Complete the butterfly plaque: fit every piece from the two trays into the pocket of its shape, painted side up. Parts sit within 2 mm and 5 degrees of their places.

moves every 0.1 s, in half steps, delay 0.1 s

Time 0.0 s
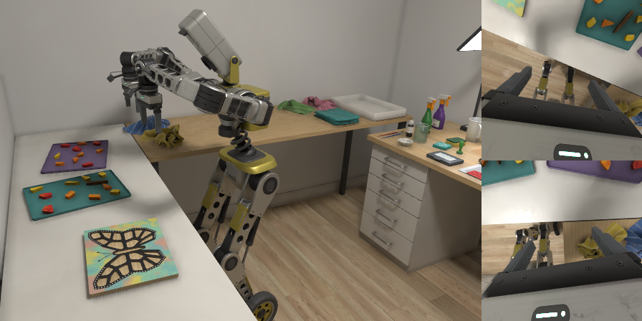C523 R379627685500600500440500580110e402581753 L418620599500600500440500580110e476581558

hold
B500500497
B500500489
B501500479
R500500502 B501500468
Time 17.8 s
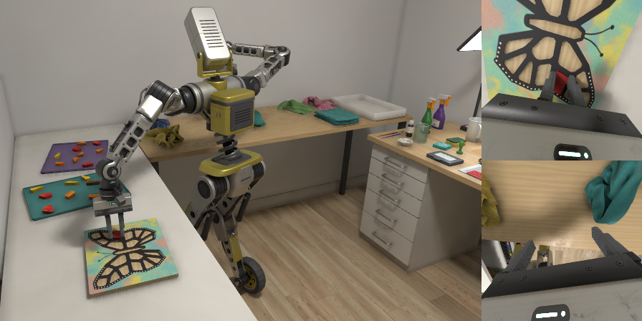C523 R478627789500600500569500573110e549581778 L405683518506599484408500461024e434583571

L500500500500502500506
L500500500500500500500
hold
L500492500
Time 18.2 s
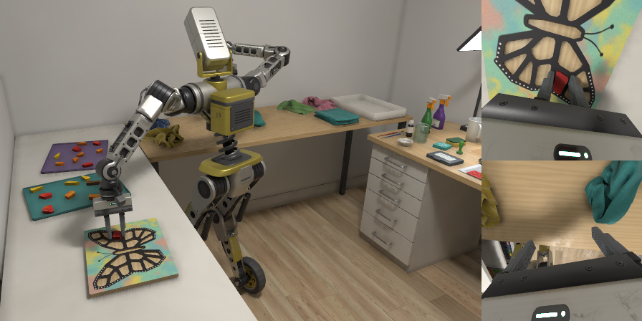C523 R478627789500600500569500573110e549581778 L405683518506599484407500462030e435583571

L500476500
L491468505500502500500
L478468516500506500500
L454472531500512500522
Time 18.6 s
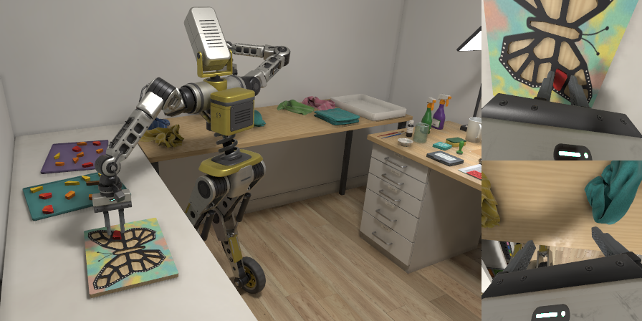C523 R478627789500600500569500573110e549581778 L403678519506599484407500463030e435579572

L428476550500520500500
L408482566500526500500
L397490577500530498500
L394496583500532500500
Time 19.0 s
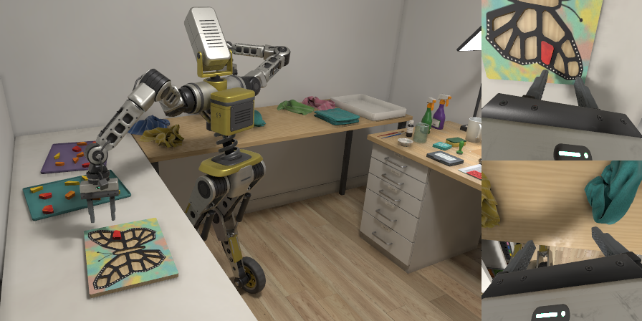C523 R478627789500600500569500573110e549580778 L386673530504598483402500478052e426573575

L396500587500534500500
L402500587500534500500
L406500588502532500500
L409500588502532500500
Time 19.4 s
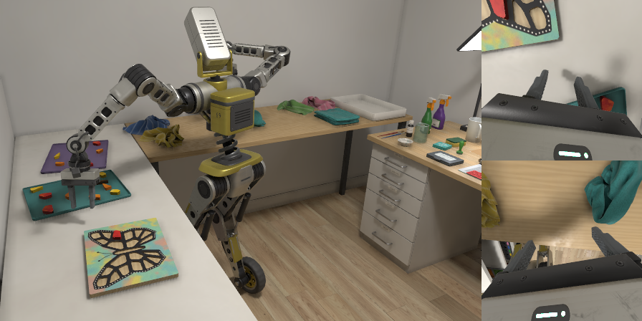C523 R478627789500600500569500573110e549580778 L364673549500598483400501504052e413572578

L413500589500532500500
L417500589500534502500
L423500592500534502500
L427500592500532500500
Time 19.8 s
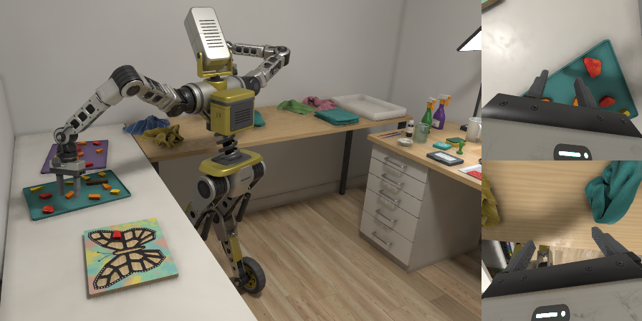C523 R478627789500600500569500573110e549580778 L345673568495598483404500528052e403574581

L431500593502532500500
L435500595502532500500
L439500596500532500500
L443500596500534502500
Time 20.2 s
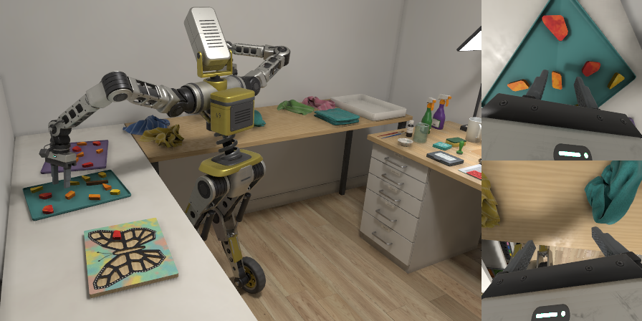C523 R478627789500600500569500573110e549581778 L330673589492599485414501551052e392582583

L447500597500534502500
L451500599500532500500
L456500600500532500500
L460500602500532500500
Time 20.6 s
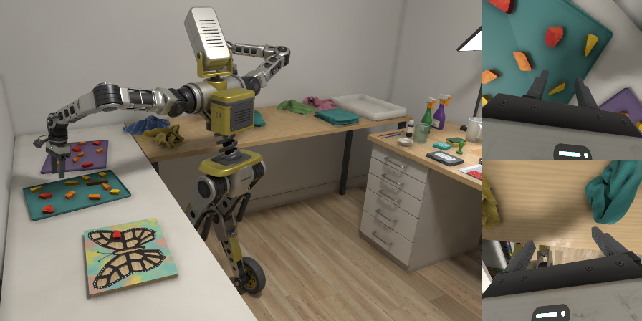C523 R478627789500600500569500573110e549581778 L319673610489599488429501571052e383594586

L464500603500534502500
L468502603502534502500
L472500604502532500500
L476500606500532500500
